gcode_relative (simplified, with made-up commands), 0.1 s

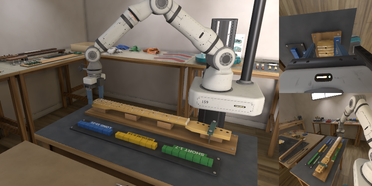R 350 -550 68, 1 -1 -100, -99 13 -1, 70. Base. Camera 1168 -18 456, -88 -32 -35, -35 94 0

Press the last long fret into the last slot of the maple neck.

G4 P0
